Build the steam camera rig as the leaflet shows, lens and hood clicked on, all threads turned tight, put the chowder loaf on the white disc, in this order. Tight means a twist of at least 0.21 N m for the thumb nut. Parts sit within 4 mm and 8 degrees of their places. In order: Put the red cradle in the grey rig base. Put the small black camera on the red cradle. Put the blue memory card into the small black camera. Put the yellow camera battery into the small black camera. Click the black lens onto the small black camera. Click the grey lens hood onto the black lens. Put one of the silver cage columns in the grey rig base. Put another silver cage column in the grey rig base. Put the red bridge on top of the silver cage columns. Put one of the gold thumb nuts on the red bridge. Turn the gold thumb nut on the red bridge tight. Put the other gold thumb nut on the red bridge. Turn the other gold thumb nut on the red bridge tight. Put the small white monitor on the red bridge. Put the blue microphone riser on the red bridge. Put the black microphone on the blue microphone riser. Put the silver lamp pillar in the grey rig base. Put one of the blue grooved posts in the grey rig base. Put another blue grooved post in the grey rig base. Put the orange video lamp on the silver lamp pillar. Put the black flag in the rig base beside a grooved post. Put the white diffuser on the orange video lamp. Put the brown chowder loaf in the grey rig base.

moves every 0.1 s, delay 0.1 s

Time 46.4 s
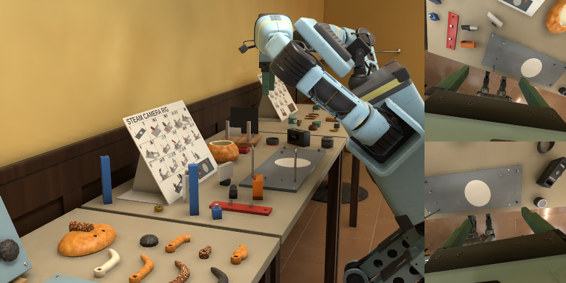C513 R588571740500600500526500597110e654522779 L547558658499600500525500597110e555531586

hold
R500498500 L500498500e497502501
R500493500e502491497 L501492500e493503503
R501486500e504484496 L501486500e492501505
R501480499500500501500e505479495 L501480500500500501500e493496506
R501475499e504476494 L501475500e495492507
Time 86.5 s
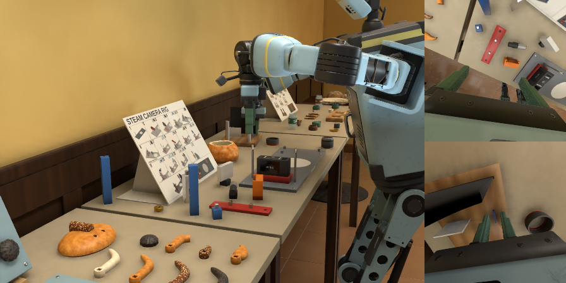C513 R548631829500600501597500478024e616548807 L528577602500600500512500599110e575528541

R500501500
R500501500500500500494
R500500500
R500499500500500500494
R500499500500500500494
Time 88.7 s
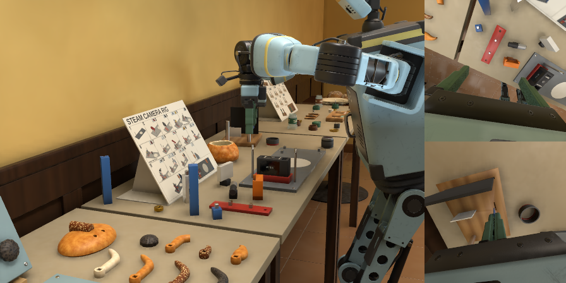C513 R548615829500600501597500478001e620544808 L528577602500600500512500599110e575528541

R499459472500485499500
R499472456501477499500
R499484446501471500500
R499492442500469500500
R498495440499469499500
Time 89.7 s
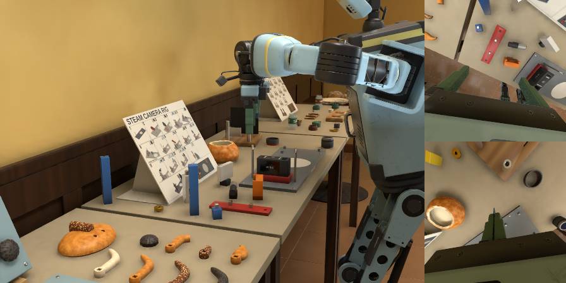C513 R546596772500600501567499574001e615536806 L528577602500600500512500599110e575527541

R498495440500468500500
R498495441500468500500
R498495441499469500500
R499496441499469499500e464494476
R499496441500468499500e462493472
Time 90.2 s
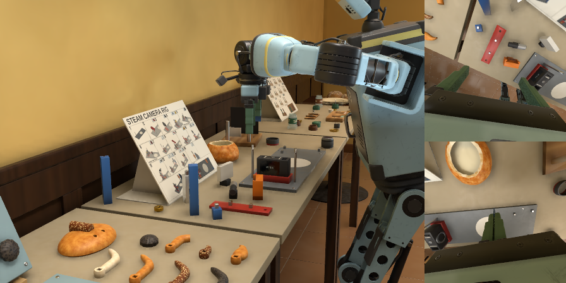C513 R545593739500600500513500599001e596533796 L528577602500600500512500599110e575528541

R498495441500469500500e462494468
R498496441499469500500e463497465
R498495441499468500500e465496462
R498496441500469500500e467497458
R498495440500469500500e469498455
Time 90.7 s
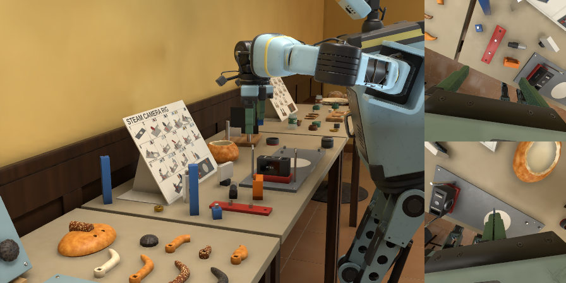C513 R544591710501600500460500591001e580531781 L528577602500600500512500599110e575528541

R498496440499468500500e473498453
R498499441499469500500
R498500442499470501500
R499513450500473500500
R499525460500478500500
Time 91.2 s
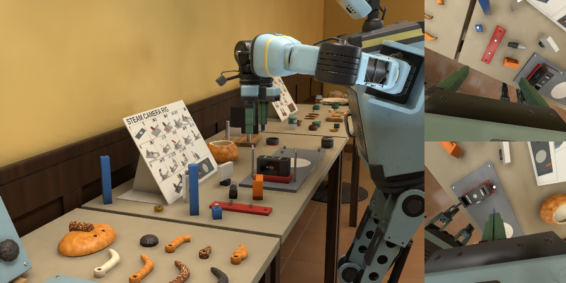C513 R543591677501600500416500554001e566531754 L528577602500600500512500599110e575527541

R499533475499487500500
R499533490499495501500e497516490
R499525498e499510497
R500515500
R500507500500500500500
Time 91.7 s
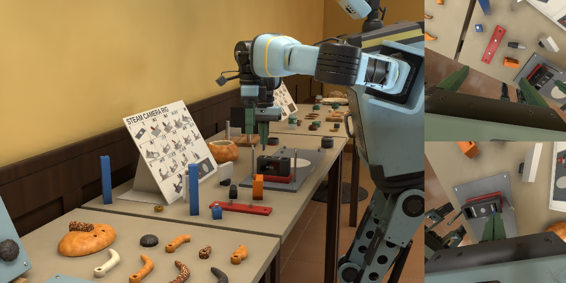C513 R543606668500600500408500539001e562539742 L528577602500600500512500599110e575528541

hold
hold
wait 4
R499503499
R498506499
R498507499
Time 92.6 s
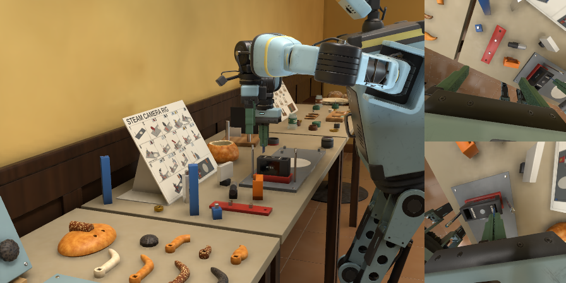C513 R543608668500600500408500539001e562541741 L528577602500600500512500599110e575528541

R499507499
R499507499
R499506500
R500504500
R500504500501499500500
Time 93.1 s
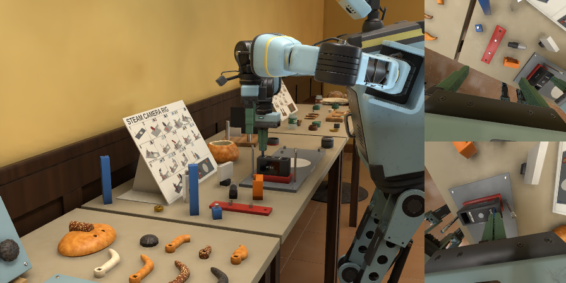C513 R542611668500600500408500539001e562543741 L528577602500600500512500599110e575528541

hold
R500501500500500500500
hold
hold
R500504500
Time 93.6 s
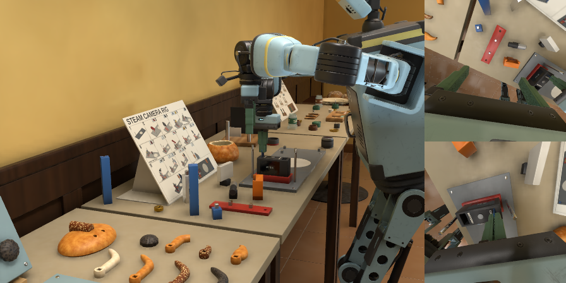C513 R542612668500600501408500538001e562543740 L528577602500600500512500599110e575528541

R501508500
R501509500
R500507500
R500506500
R500505500
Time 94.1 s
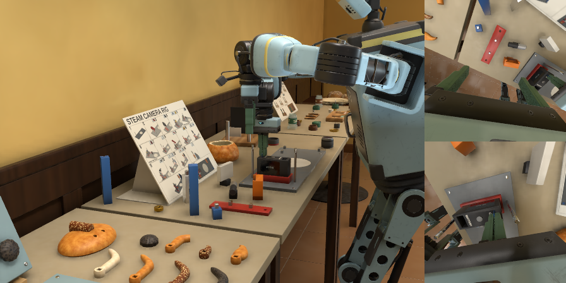C513 R542616668500600501408500538001e562546740 L528577602500600500512500599110e575528541

hold
hold
hold
hold
R500501500
R500500500500500500512
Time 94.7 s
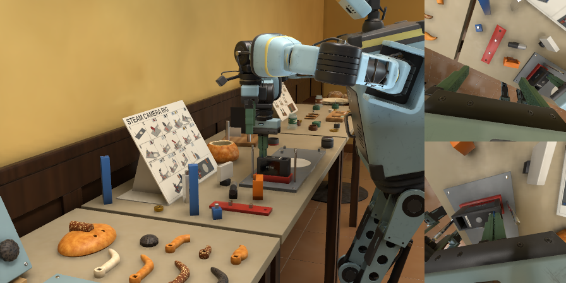C513 R542616668500600501407500538001e562546740 L528577602500600500512500599110e575528541

R500499500
hold
hold
hold
hold
R500495500
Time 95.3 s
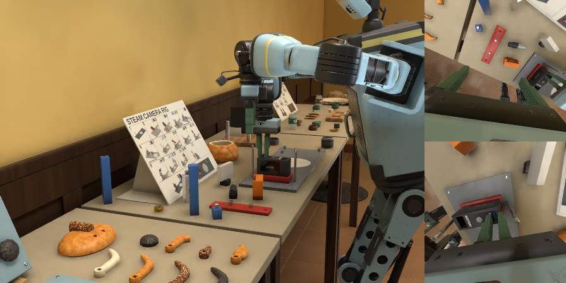C513 R542616668500600501407500538013e562546740 L528577602500600500512500599110e575528541

R500489500
R501482503
R501479509
R503485522e504487523
R505492536e508490535
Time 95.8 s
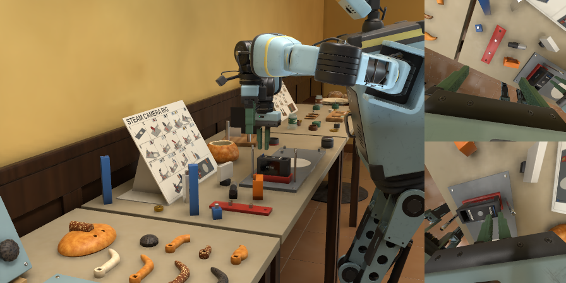C513 R543608670500600501407500538013e563540745 L528577602500600500512500599110e575528541

R506496549500500500500e514494547
R506496557e520495553
R507497560e525496554
R508498561500500500500e529497553
R507498560e533497550
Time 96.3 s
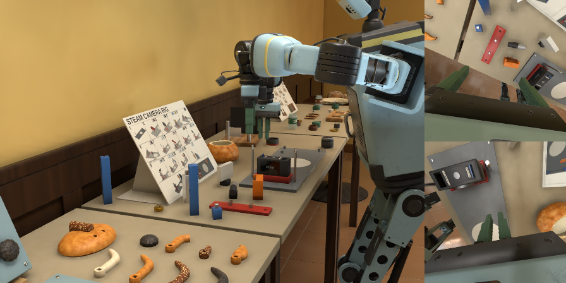C513 R546605699500600500408500538013e574538774 L528577602500600500512500599110e575528541

R507497560e537498546
R507496560e540497543
R508498560e542499539
R507498561e544501535
R506496560e546500531
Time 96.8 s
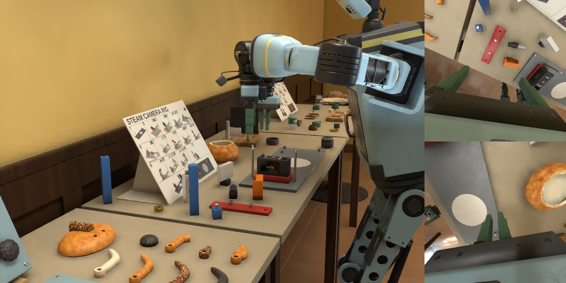C513 R550604729500600500408500538013e592537793 L528578602500600500512500599110e575528541

R507497559e544501526
R507497557e541501521
R506498549e534501515
R504498539500500501500
R503499526
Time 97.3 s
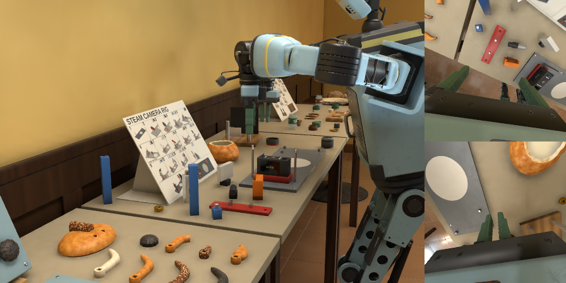C513 R554602763500600499407500538013e618538807 L528577602500600500512500599110e575528541

R502499515
R500499507
hold
hold
hold
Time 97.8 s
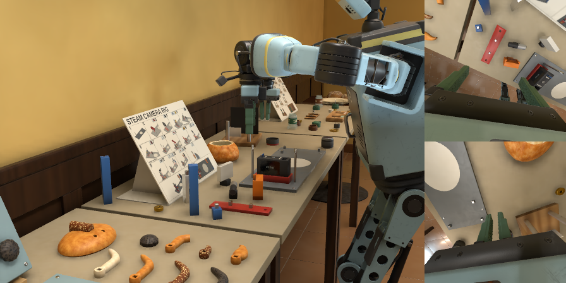C513 R555602769500600499407500538013e620538808 L528577602500600500512500599110e575528541

B500500503
B500500513
B499500528
B499501542
B499501554
B499500563
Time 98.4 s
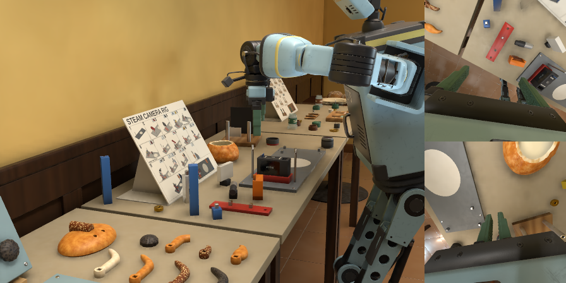C513 R545602759500600499404500529013e604538804 L535577591500600500502500600110e590528534

B499500569
B499501571
B499501571
B499500568
B499500562
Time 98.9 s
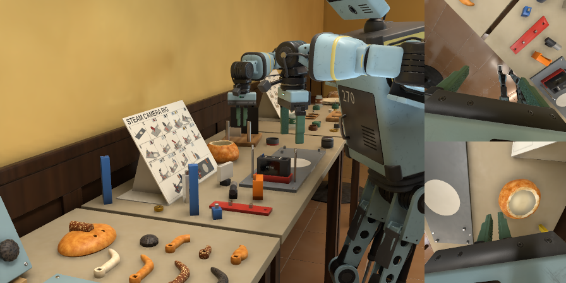C513 R524602730500600499400500503013e569538789 L558577565500600500476500597110e628528525

B499500552
B499501540
B500501526
B500500512
hold
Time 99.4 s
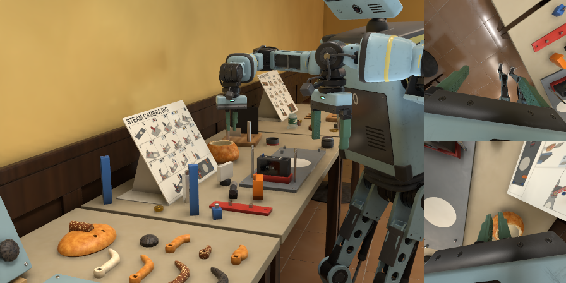C513 R516602711500600499401500487013e554538778 L575577553500600500461500592110e646528524

hold
hold
hold
hold
hold
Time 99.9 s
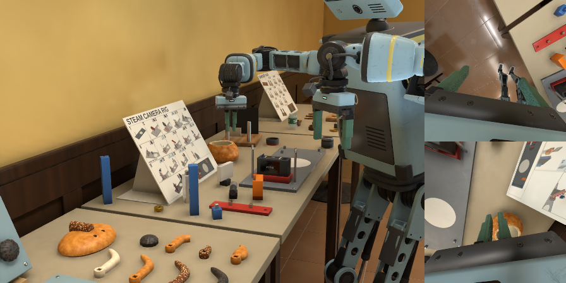C513 R516602711500600499401500487013e553538778 L576577553500600500461500592110e646528524

hold
R498501504500504500523
R496502509500509500500
R493503518500517500500
R491504525500525500500
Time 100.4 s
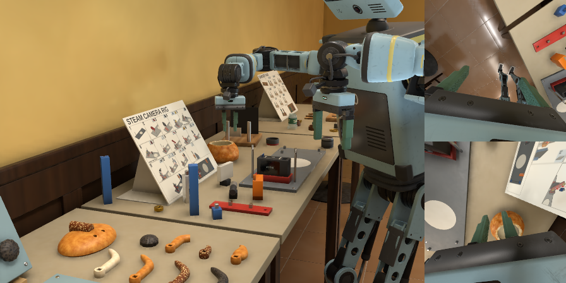C513 R515603714500600499400500496035e554538779 L576577553500600500461500592110e646528524

R489505531500530499500
R487506533500532499500
R486506534500533500500
R486505534500533500500
R487505534500534500500
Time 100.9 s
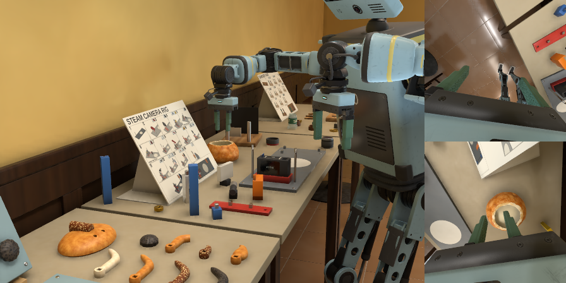C513 R508606733500600499418500558036e562541786 L576577553500600500461500592110e646528524

R487506534500534500500
R487506534500533500500
R487506534500533499500
R486506534500533500500
R486506534500533500500
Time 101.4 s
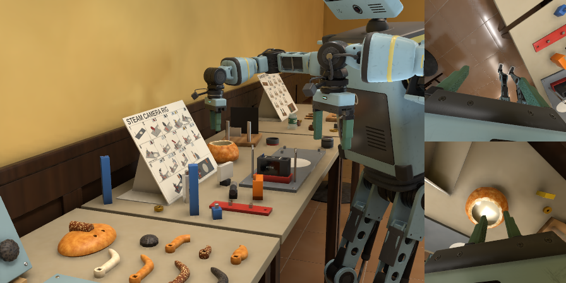C513 R501609750500600500464501593036e566542789 L576577553500600500461500592110e646528524

R487506534500533500500
R487505534500533500500
R487506534500533500500e498498499
R487506534500533500500
R486505533500533500500
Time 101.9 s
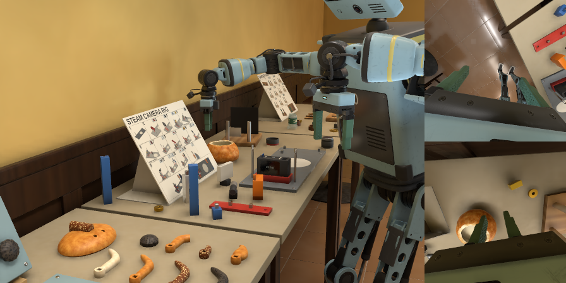C513 R494612769500600500527500596036e567542790 L576577553500600500461500592110e647528524

R487507534500533499500
R486506534500533500500
R487506533500533500500
R488508530500530500500
R490510526500525500500
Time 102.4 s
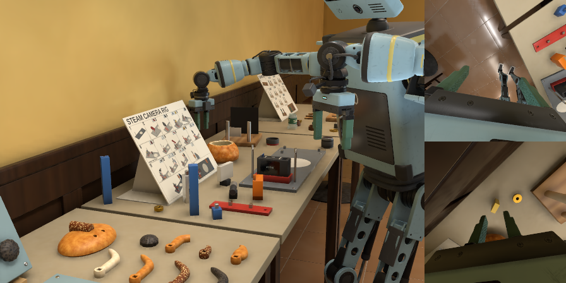C513 R486616789500600499581500558036e561543785 L576577553500600500461500592110e647528524

R494511516500515500500
R498511506501506500500
hold
R500502500
hold
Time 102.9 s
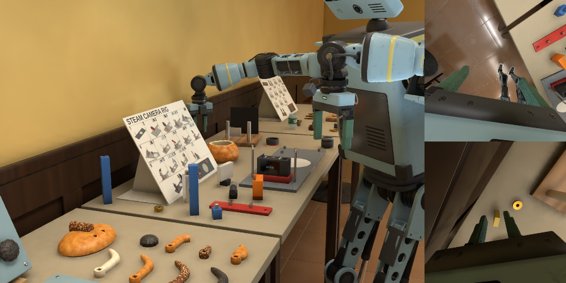C513 R485619793500600500589500545036e558545783 L576577553500600500461500592110e647528524

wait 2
R500496500
R500490500
R500481500500501500500
R501475498500503500500e505489505
R502476495500508500500
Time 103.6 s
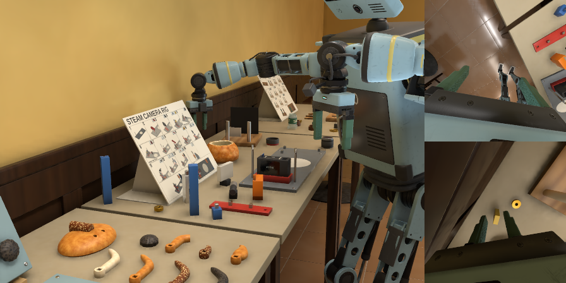C513 R485614793500600500590500545036e560542784 L575577553500600500461500592110e646528524

R503483492500514500500
R504497488499521500500
R505512485499525500500
R505522487500521500500
R503525491500515500500
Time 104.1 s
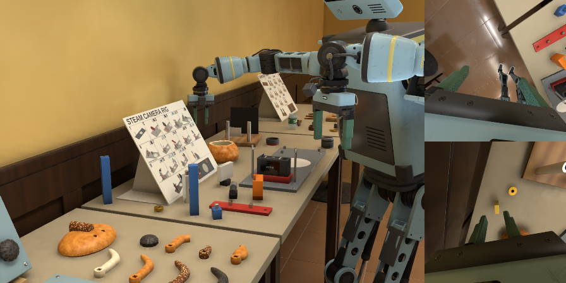C513 R487612787500600500599500512036e562542786 L576577553500600500461500592110e646528524

R501520495499508500500
R500513498
R500506500
hold
hold
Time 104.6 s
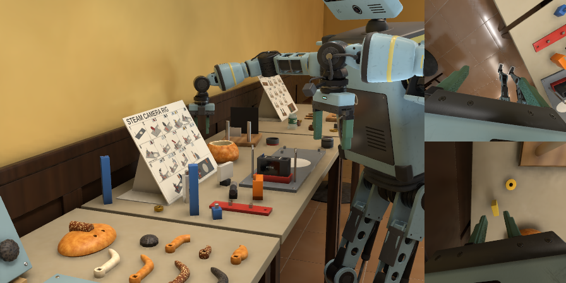C513 R487620785500600499600500502036e562544786 L576577553500600500461500592110e646528524

hold
hold
R500505501501500500500
R501510501
R501516501501500499500
R500520501
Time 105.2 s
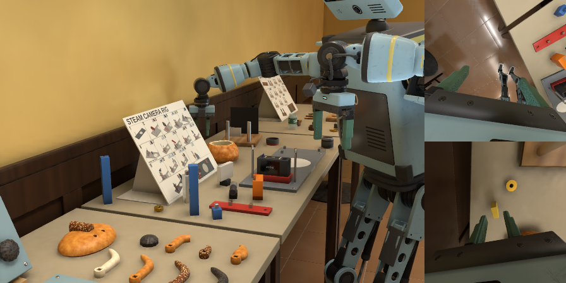C513 R487624786500600501600500502036e561545785 L576577553500600500461500592110e646528524

R500518500
R500512500
R500506501
hold
R500500500
